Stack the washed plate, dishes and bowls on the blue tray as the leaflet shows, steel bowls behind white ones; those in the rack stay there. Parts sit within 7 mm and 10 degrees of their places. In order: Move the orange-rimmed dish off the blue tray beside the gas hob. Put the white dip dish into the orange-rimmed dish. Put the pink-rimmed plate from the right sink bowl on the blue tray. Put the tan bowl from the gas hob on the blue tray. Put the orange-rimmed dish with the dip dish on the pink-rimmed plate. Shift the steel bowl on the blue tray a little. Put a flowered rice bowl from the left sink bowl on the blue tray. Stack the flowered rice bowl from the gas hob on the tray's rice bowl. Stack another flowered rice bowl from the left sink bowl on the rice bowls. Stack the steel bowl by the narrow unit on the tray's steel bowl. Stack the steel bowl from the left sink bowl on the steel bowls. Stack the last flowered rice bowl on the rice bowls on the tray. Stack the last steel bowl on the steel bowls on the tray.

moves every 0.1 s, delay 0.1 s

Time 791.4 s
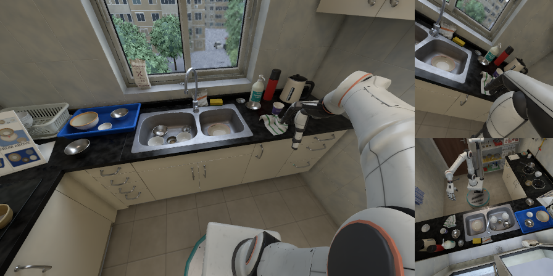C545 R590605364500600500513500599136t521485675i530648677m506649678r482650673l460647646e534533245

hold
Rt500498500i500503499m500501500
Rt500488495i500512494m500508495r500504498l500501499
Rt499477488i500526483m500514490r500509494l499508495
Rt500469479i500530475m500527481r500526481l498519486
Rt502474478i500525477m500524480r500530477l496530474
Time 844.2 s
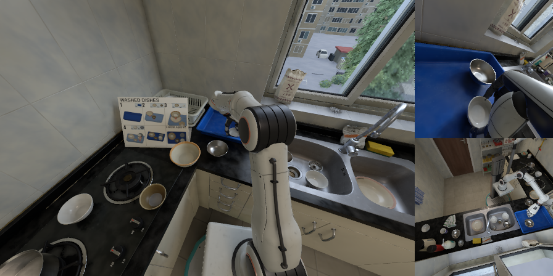C545 R544652418500600500597500526049t522516676i522612678m509561599r486557588l470557579e530552310

R490456493m500500496r499501496l500501497
R475465484m500500496r499501496l500501497
R462478475
R455490471m500501496r500501497l500501497
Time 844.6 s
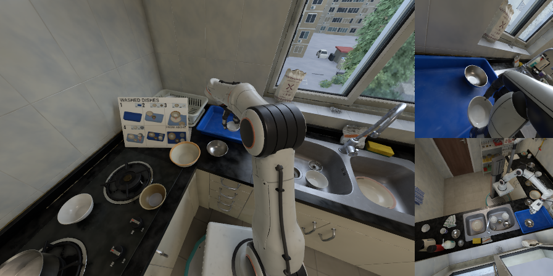C545 R536636413500600501597500526049t521516676i522612678m509561593r486558583l470558576e529547303

R454496470
R454500470
R453500470499500500500m500502498r500502498l500500499
R454500469
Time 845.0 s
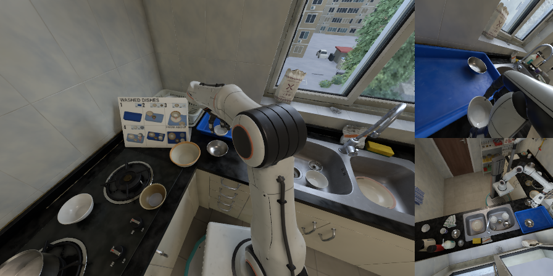C545 R516634401500600501597499526049t521516676i522612678m509562590r486559581l469559573e524544296

R454499469
R454500469
R454500470
R454500470
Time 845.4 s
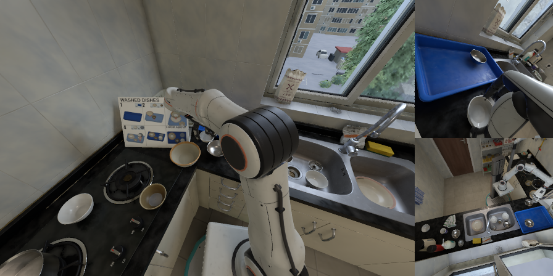C545 R496634388501600501597499526050t521517676i522612678m509564589r486560580l469559573e519543291

R454500470
R454500470
R458500472
R467500478
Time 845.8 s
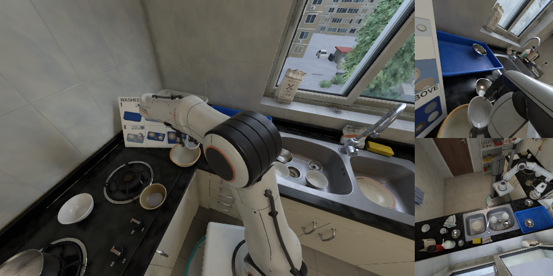C545 R476634375501600501597499526050t521516676i522612678m509564589r486560580l469559573e512544288

R478500484
R489500492499501501500
R497500497
hold
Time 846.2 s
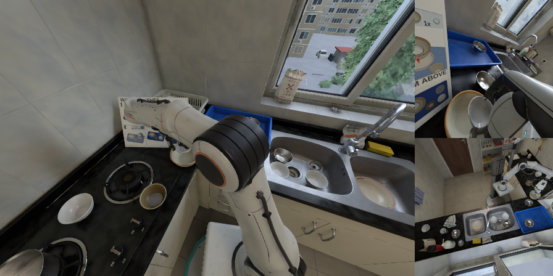C545 R467634370501600501597499525050t521516676i522612678m509564589r486560580l469559573e508545287

hold
R502507501
R502517502
R502527501
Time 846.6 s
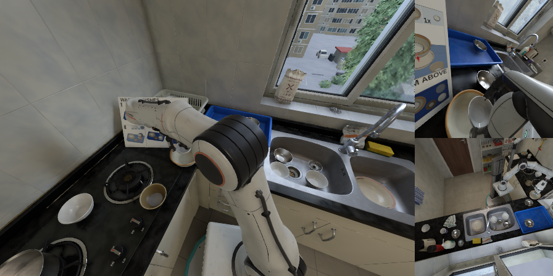C545 R468637370500600500597500525050t521516676i522612678m509564589r486560580l469559573e507545287

R501531500
R501527499
R501521499
R501513499
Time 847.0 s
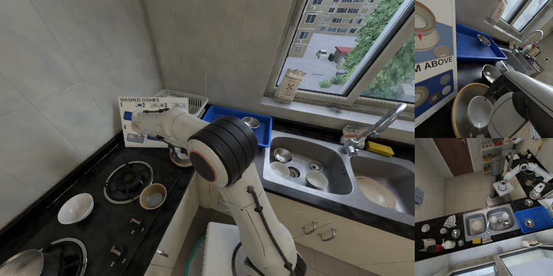C545 R468649371501600500597499525050t521516676i522612678m509564589r486560580l469559573e505548290

R501508499
R501503499
Rt501510500r499501499
hold
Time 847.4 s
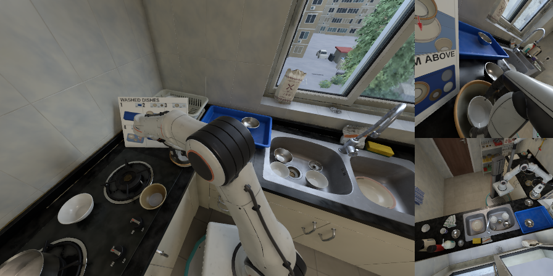C545 R468653371500600500597500525051t521516676i522612678m509564589r486560579l469559573e504549291

hold
Rt501505500i500495500
Rt500500499i500501500r501500500
Rt500499500
Rt499499500i500501500
Rt500498500i500502500
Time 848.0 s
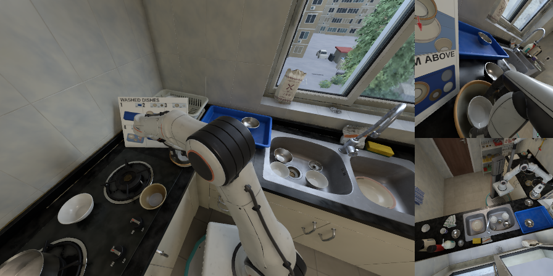C545 R468653371500600500597500525053t522515676i522614678m509564589r486561579l469559572e504549291

Rt500498500i500503500
Rt500496500i500504500
hold
hold
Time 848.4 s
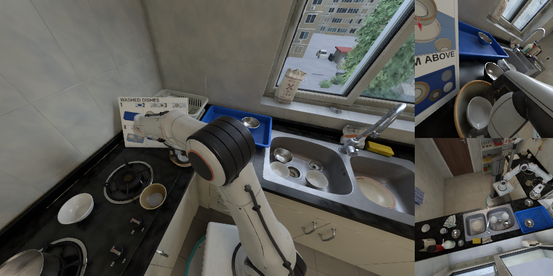C545 R468653371500600500597500525056t521513676i522617678m509564589r487561579l469559572e504549291

Rt500497500
R500499499t500497500
R500498499t500496500
R500496499
R500494499
R500491499t500496500
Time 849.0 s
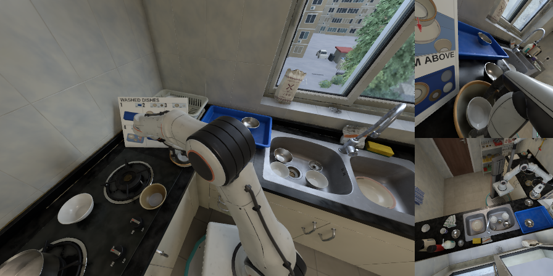C545 R468652371500600500597500525059t521511676i521619678m509564589r487561579l469559572e504549291

R501487500
R501481500t500500499
R501473499t500503500i500501500m500499505r500498503l501498503
R501471499t500504500m500498510r499499505l500499505
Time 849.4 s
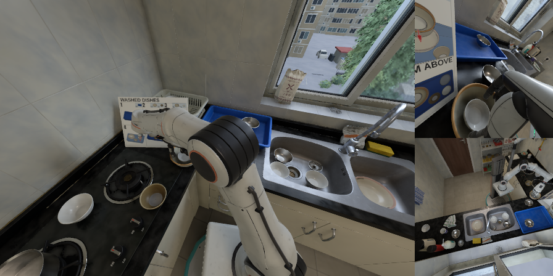C545 R468647371500600500597500525062t521508676i521619678m509564589r487561579l469559572e505547289

R501476500m500497511r500496507l501497505
R501485500m500499510r499498509l501498507
Rt500501500m500500507l500500504
Rr500501505l500501504
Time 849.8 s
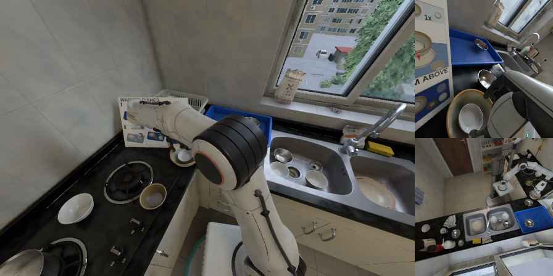C545 R468637371500600500597500525057t521512676i521620678m509561601r486557587l469556579e507546288

R501500499r500500503l501500502
Rm500500501r500500503l501499503
Ri500502501m500500502
Rt500494501i503509501m499501516
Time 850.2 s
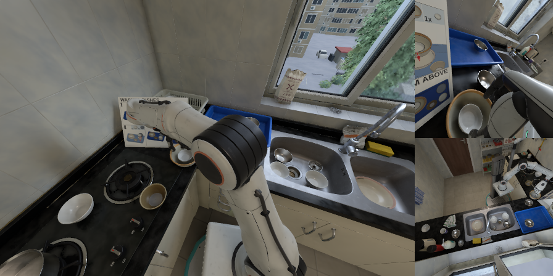C545 R468637371500600500597500525057t521512676i521620678m509562605r486557593l470556584e507546288

Rt500484501i507514501m498516545
Rt501479500i508523499m498558566
Rt501482499i509520498m501576555
Rt500487498i506513498m502562525
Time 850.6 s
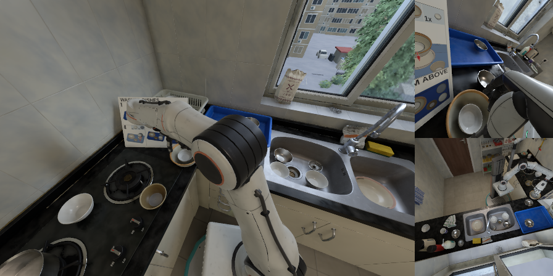C545 R468637371500600500597500525103t521494677i529641679m507595666r486557594l470556584e507546288

R501499499m502533502
Rm501516499
Rm500510500
R507499498500499500500t500505501i500495501m500490501
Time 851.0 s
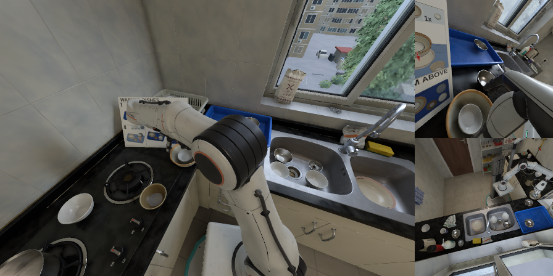C545 R468637371500600500597500525136t521485675i534649677m509646678r486557594l470556584e507546288

R518499496t500510501i500489501m500488500
R532498494500499500500t500513501i500488501m500488500
R544498491500498500500t500513500i500489500m500491500
R550498490500498499500t500512500i500489500m500488500
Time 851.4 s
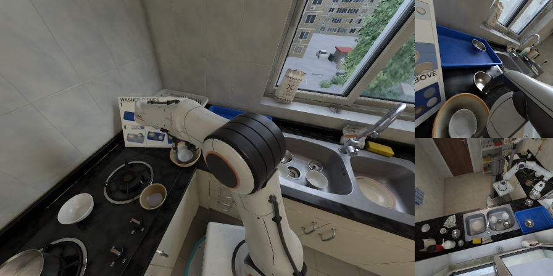C545 R477637369500600500596500527118t522496677i533636678m509635678r486557594l470556584e512543285

R553498489501498499500t500512500i500490500m500488500
R554498489501498499500t500513500i500489500m500488500
R554498489500498499500t500512500i500489500m500488500
R553498490500498498500t500511500i500489500m500488500
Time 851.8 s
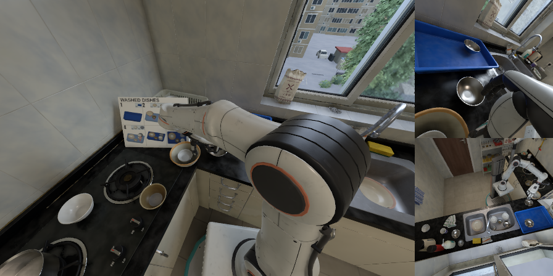C545 R500637365500600501595500530088t521512677i533623678m509620678r486557594l470556584e526536274

R553499489t500510500i500489500m500488500
R554499489500498498500t500510500i500489500m500488500
R555498489500498498500t500509500i500488500m500488500
R554498490501498498500t500509500i500487500m500488500
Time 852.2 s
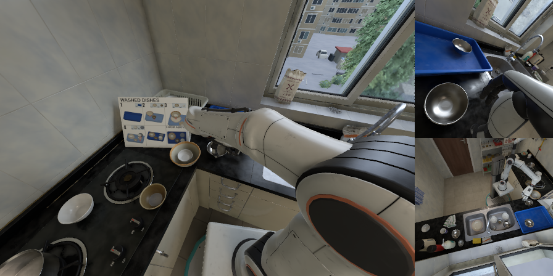C545 R523637360500600500594500534060t521525677i533609678m509604678r486557594l470556584e537533262

R554499490501498498500t500509500i500487500m500495500
R555499489t500510500i500494500m500495500
R554498489501499497500t500499500
R554498490501498497500t500503499i500497499m500495499r500500498l501500499
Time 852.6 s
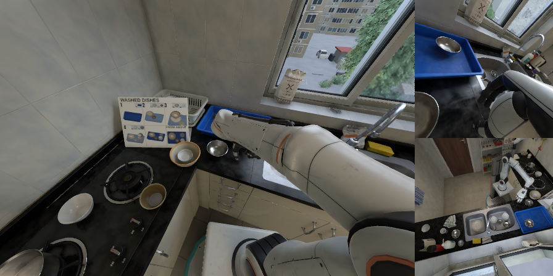C545 R546637356501600501593499536038t521536677i533596678m509595678r486557594l470556584e543532249

R554499490500498498500t500503500i500498500m500499500r500500499l501500500
R554499490500498498500t500503500i500498500m500499500
R554499490501498497500t500505499i500497499m500499499r500500498l500500499
R555498489t500502500i500499500m500501500r500500501l500500501
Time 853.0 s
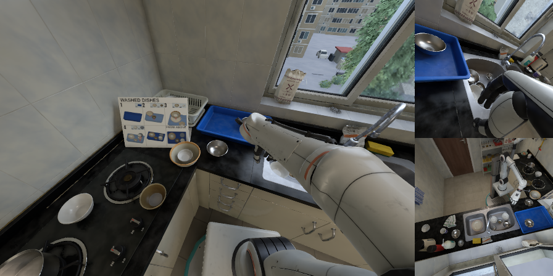C545 R570637352501600501592498540034t522537676i533594678m509592678r486557593l470556584e542534239

R554498489501499498500
R555498490501498497500i500502501
R554499490501498497500i500501500
R555499489
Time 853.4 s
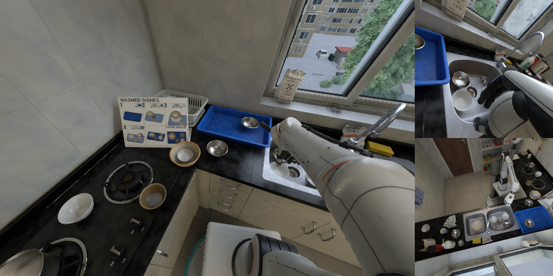C545 R593637347502600502590497543033t522539676i533593678m509593678r486557594l470556585e536534236

R556499489501499497500
R554499490501498497500
R555499490500498497500
R556498489500498497500
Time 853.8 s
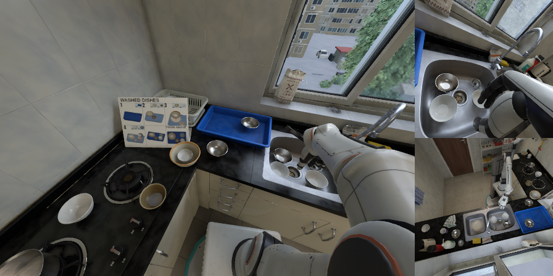C545 R616637343503600503589496546033t522539676i533594678m509593678r486557594l470556585e533533243

R556498489
R554498489501499498500
R556499489501498497500
R555499489
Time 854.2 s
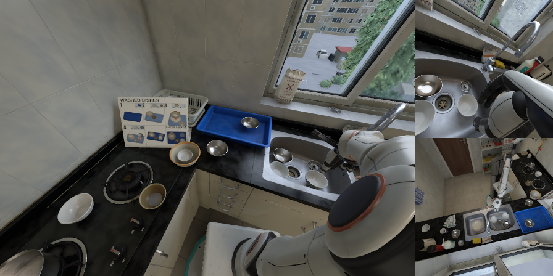C545 R639637339503600503587496548033t522539676i533594678m509593678r486557594l470556585e539532253

R556499489500498497500
R555499489
R556500488500498498500
R555501488501498498500
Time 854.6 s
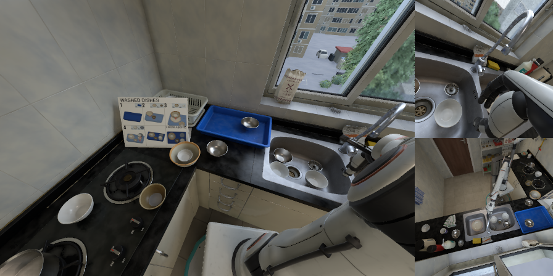C545 R663637334505600503586494551033t522539676i533594678m509593678r486557594l470556585e551533262

R554503489501498498500
R553507490
R553511490500499498500
R551516490501498497500
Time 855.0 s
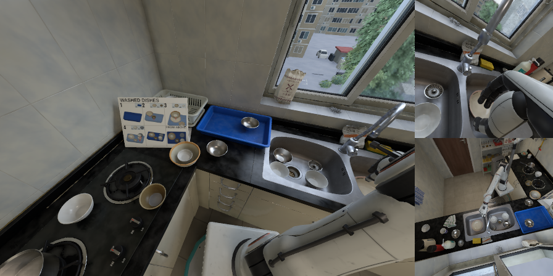C545 R686639330505600504584494554033t522539676i533594678m509593678r486557594l470556585e568537267

R549522491501498497500
R544530492
R536536493501499498500
R527543495501499498500
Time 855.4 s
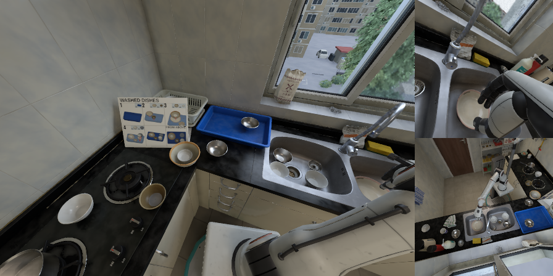C545 R706650326506600504583493556033t522539676i533594678m509593678r486557594l470556585e586546271

R518547497
R509544499
R503534499500500498500
R500522500
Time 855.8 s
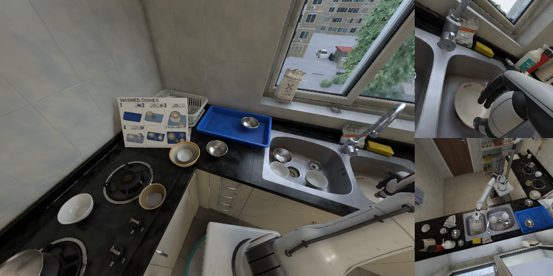C545 R713669324506600505582492557033t522539676i533594678m509593678r486557594l470556585e598556273

hold
hold
hold
hold
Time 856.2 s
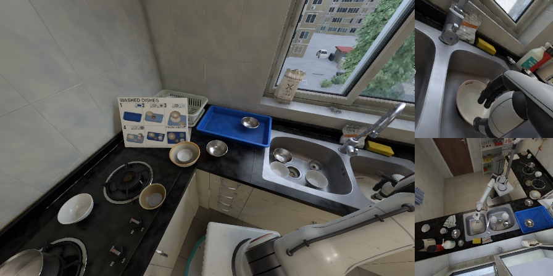C545 R713673325507600505582491557033t522539676i533594678m509593678r486557594l470556585e600558273

hold
hold
R498500501
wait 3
R499506498
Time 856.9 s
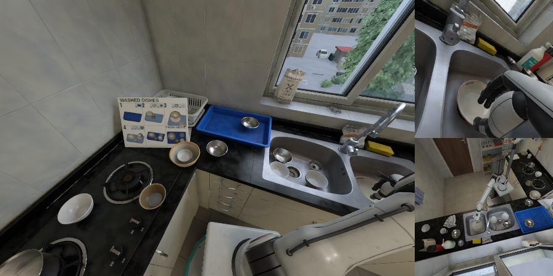C545 R713673325507600505582491557033t522539676i533594678m509593678r486557594l470556585e600558274

R498516496
R497526494
R497530495
R498530496
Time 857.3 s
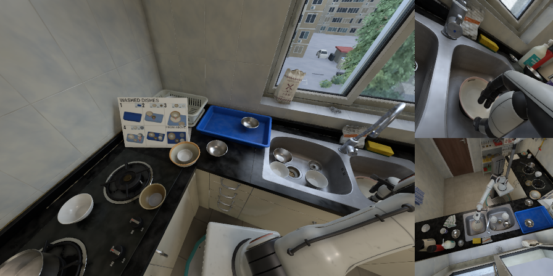C545 R712680324507600505582491557033t522539676i533594678m509593678r486557594l470556585e602560274

R499526498
R499518500
R499511500500500500500
R499504500
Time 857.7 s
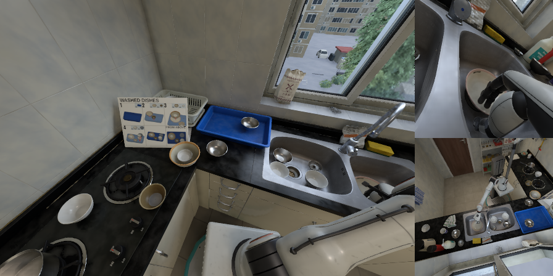C545 R712691323507600505582491557033t522539676i533594678m509593678r486557594l470556585e606565275

hold
R499499500
hold
Rt500502500i500497500m500497500
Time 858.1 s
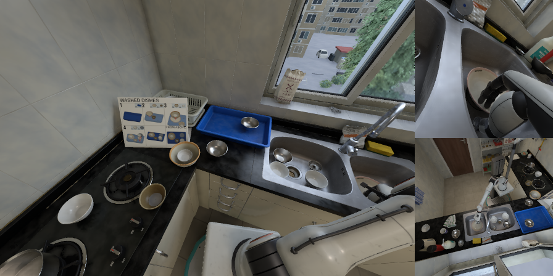C545 R712693323507600505582491557033t522539676i533594678m509593678r486557594l470556585e607566275

Rt500505500i500495500m500495500
Ri500495500m500495500
Rt500504500i500495500m500495500
Rt500504500i500494500m500500499
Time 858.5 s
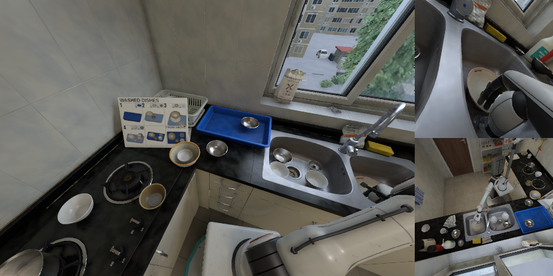C545 R712693323507600505582491557024t522544676i534589678m509590678r486557594l470556585e607566275

Ri500500499m500501500
Rt499504500i500501500m500502500
Rt499504500
Rt500504500
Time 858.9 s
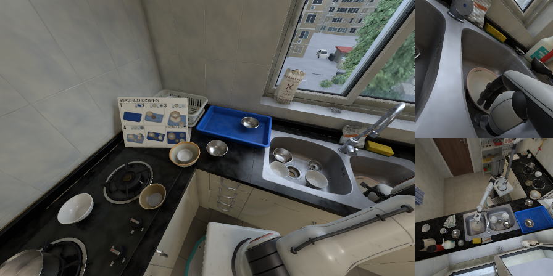C545 R712693323507600505582491557020t521548676i534588678m509590678r486557594l470556585e607566275

Rt500504500
Rt500504500
Rt500504500
Rt500504500
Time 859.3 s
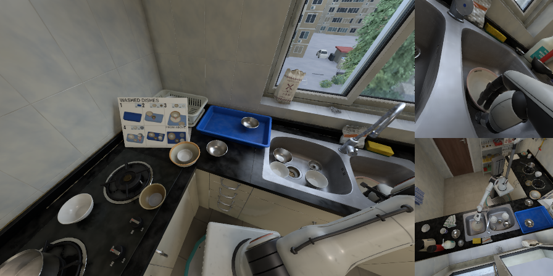C545 R712693323507600505582491557015t521553677i534588678m509590678r486557594l470556585e607566275

Rt500504500
Rt500503500
Rt500504500
Rt501509497i499493498m500495498r500500498l500500498
Rt502520492i498487496m499489496r500500496l501500496
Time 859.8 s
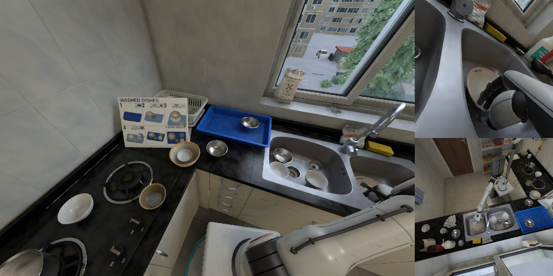C545 R712693323507600505582491557011t521557677i534588678m509590678r486557594l470556585e607566275

Rt503529486i497482494m499485494r500500496
R499494500502500498500r500500496l501501496
R499489500504500495500t503527488i498485495r500500496l501501496
R499486500505500494500t503525489r500500496
